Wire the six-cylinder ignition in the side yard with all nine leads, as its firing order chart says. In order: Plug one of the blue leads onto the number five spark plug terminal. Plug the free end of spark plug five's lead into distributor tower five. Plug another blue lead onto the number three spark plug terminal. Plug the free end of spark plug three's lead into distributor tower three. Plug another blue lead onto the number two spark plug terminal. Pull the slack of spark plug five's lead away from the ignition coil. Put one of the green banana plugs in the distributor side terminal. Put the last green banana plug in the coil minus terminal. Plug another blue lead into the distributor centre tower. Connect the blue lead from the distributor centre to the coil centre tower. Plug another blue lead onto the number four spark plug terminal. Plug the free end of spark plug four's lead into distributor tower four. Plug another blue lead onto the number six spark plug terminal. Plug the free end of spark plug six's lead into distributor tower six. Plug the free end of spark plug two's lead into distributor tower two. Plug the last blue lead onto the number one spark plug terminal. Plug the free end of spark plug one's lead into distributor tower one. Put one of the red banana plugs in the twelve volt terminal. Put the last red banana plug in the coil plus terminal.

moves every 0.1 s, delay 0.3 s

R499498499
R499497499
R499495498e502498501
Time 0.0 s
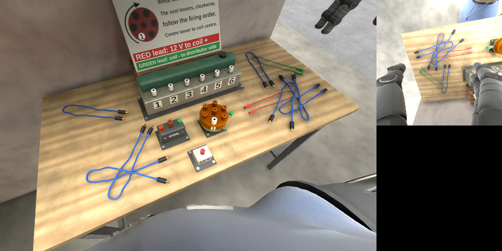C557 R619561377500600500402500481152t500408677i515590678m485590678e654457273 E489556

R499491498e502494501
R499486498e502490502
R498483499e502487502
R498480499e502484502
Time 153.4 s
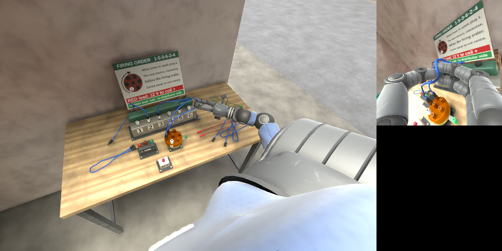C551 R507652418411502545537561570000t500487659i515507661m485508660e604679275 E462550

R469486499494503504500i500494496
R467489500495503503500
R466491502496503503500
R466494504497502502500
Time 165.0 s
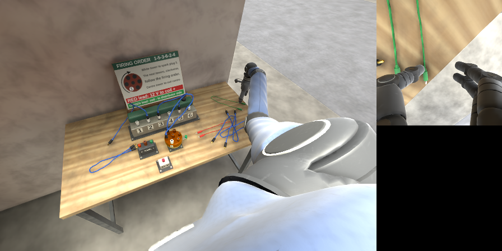C551 R606716500505599510546489588070t500453675i515546677m485545677e577645367 E462550

hold
hold
R500498499
hold
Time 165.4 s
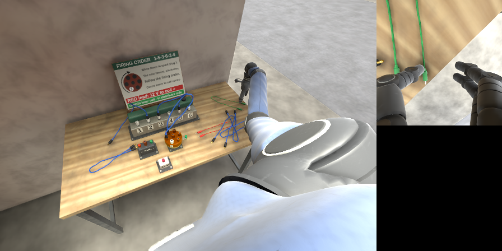C551 R606716500505599510546489588070t500453675i515546677m485545677e577645367 E462550

R499498496500500501500t500506492i500491487m500492487
R499498491499499502500t500511486i500488483m500488483
R500499486497498503500t500511484i500489485m500489485
R501500482496497504500t500509490i500490493m500490493
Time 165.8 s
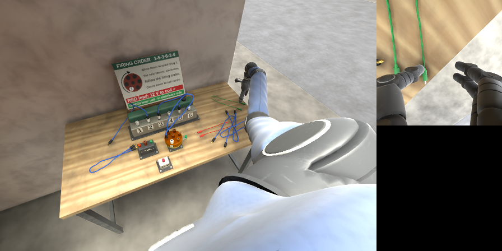C551 R606716500505599510546489588067t500454674i515544675m485543675e577645367 E462550

R500503481496497505500i500490498m500490498
R500506482497497505500t500503499i500488500m500489500
R499508487498498503500t500502500i500495500m500495500
R500510493t500505500i500495500m500495500
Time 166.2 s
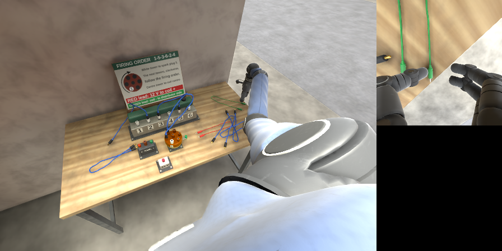C551 R607717494499600506543495590042t500466659i515531660m485530660e575647365 E462550

R500510498t500507500
R500508499t500505500
R499505498500500500500t500504500
R499503497t500501500
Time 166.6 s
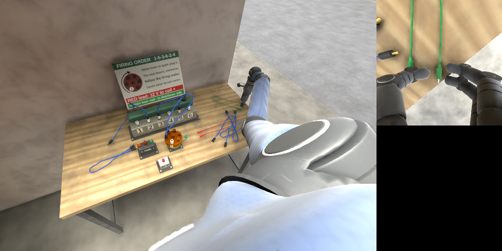C551 R607722490496600503541499591029t500471659i515522660m485522660e575648364 E462550

R499502498t500501499i500498500m500498500
R499502498t500503498i500497499m500497499
Rt500504498i500496498m500496499
hold
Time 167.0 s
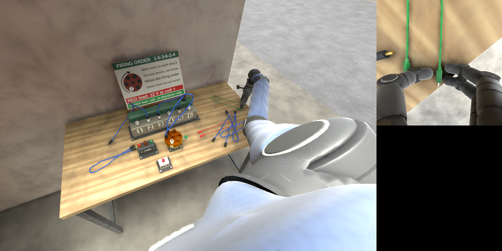C551 R607725490496600503541499591023t500475659i515521660m485520659e576648364 E462550

R499501498t500503499
Rt500501500m500500501
Rt500500501i500501501m500501502
R498500498500499500500t500501500i500497500m500497501
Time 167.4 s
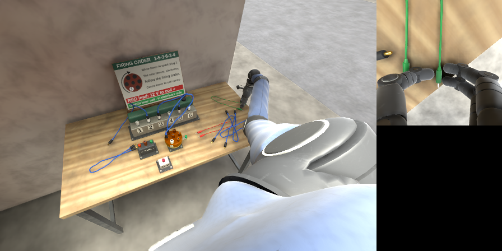C551 R607726491496600503541499591015t500479656i515517658m485517657e576648365 E462550

R497499499500497501500t500504499i500495499m500495500
R497499499500497501500t500505498i500494498m500494499
Rt500505499i500495499m500495500
R498498498500499500500t500504499i500496500m500496500
Rt500504499m500496500
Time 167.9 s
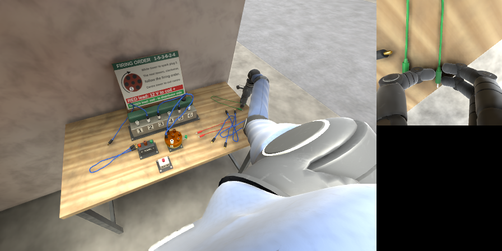C551 R607726491495600503538499592007t500483656i515512657m485512657e576647365 E462550

Rt500505499i500496499m500496500
R499499498i500496499m500495500
Rt500505498i500495498m500495499
Rt500506498m500494499
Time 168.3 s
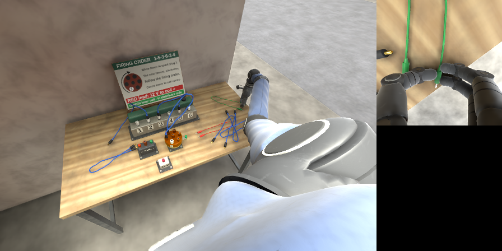C551 R606725491496600502538499593005t500484656i515511658m485512658e576647365 E462550

Ri500495498
hold
Ri500495498m500494498
hold
hold
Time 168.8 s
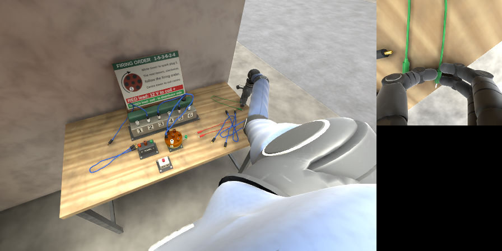C551 R607725491496600503538499593004t500485657i515510659m485511659e576647365 E462550

hold
R499498498t500504499i500497499m500496499
R499494498t500502500i500498500m500497500
R499489498
R499484499
R499483499
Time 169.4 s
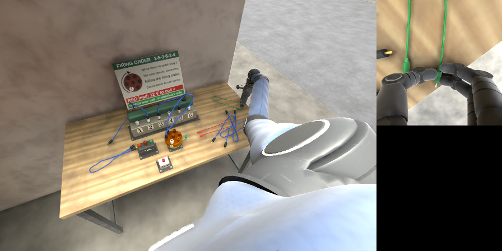C551 R606725491496600502538499593004t500484658i515511660m485511660e576647365 E462550

R499485498t500503499
R499490498i500497499
hold
R500497499
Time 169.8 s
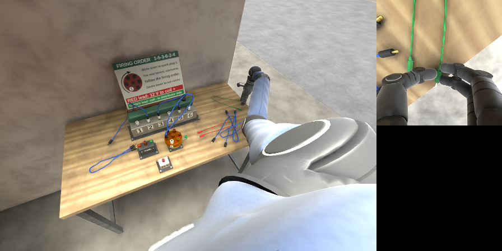C551 R606719491495600503538499593004t500484658i515510660m485511660e574648365 E462550

hold
hold
hold
R492492498501500496500
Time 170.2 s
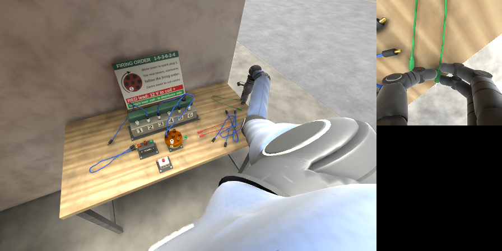C551 R606718491495600502538499593004t500484659i515510660m485511660e574648365 E462550

R484486498503499491500
R476480497505498487500
R470477497506498485500
R466476498508498485500
R464476498511497487500
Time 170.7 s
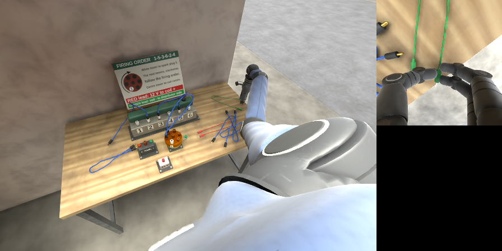C551 R602715491505600505537493593004t500484659i515510660m485511660e571654359 E462550

R463477498514497490500
R462479498517497493500
R461482498521496497500e534509471
R462485497525494502500e543507466
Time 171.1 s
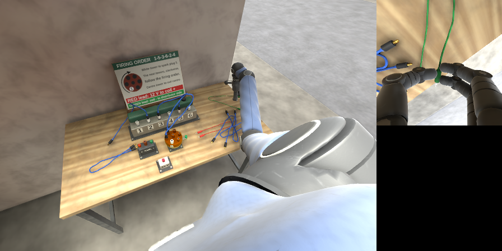C551 R585703491527594523529470591004t500484659i515510660m485511660e575663348 E462550

R463489496527492507500e541510458
R464492494527490510500e539509454
R464493488526488511500e539506454
R465494481524486510500
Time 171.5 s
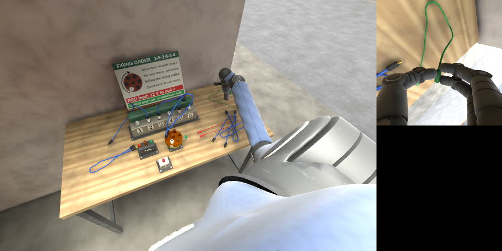C551 R570697491526582551523443579004t500484659i515510660m485511660e592667332 E462550

R467495473520484509500
R469495467517482507500
R472495461514481505500e526500457
R475496458510481505500e527495461
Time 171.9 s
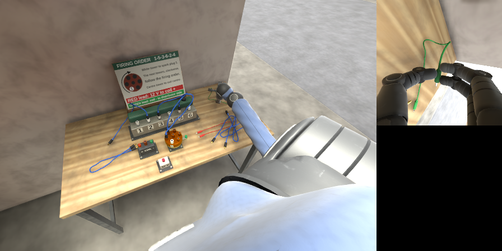C551 R553695486503561579520422559004t500484659i515510660m485511660e606669313 E462550

R476497457506483508500e523495465
R476497456504484511500e523492470
R476497456500485515500e527487477
R476497457497485518500e522488481
